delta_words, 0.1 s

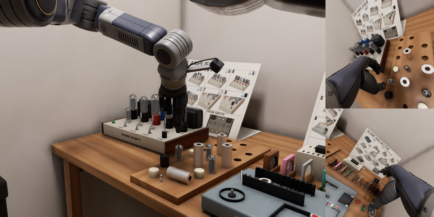R 403 10 484, 0 100 0, 69 0 72, 96, tips 15 -12 123, 21 106 124, 4 106 125, -13 107 122, -28 104 102. L 44 221 792, 0 100 1, -6 1 -100, 30, tips 14 -24 124, 23 -69 125, 6 -69 125, -10 -40 66, -22 -39 60. Base. Camera 342, 0 22 98, 100 0 0

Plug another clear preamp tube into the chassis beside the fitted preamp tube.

R right 0 L right 2 down 20 near 4 tipaway 0 close 1t500500500i500500500m500501500r500500500l500500500 B500500500
